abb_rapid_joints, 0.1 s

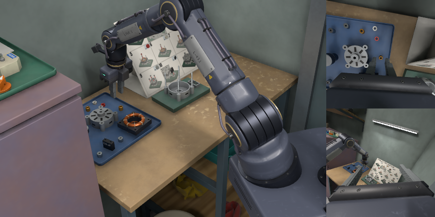R joints 11 -26 5 119 70 62 63, 349 -120 489, 55 83 -7, 78 -48 39, 110. L joints 7 44 -35 70 9 51 0, 555 478 82, 14 7 -99, 57 -82 2, 25. Torso joints 568. Base. Camera -668 588 857, 80 -18 -58, -25 -97 -5
T_ROB_R: MoveAbsJ [10.7,-25.8,4.8,119.0,70.4,61.6,62.8], vmax, fine, tool0;
T_ROB_R: g_MoveTo 110.0;
T_ROB_L: MoveAbsJ [6.6,44.4,-34.8,69.9,8.7,51.3,0.2], vmax, fine, tool0;
T_ROB_L: g_MoveTo 25.0;
Set_torso [567.7];
Set_base [0.0,0.0,0.0];

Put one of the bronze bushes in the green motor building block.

T_ROB_L: MoveAbsJ [7.3,46.1,-34.5,67.8,8.2,52.2,-0.9], vmax, fine, tool0;
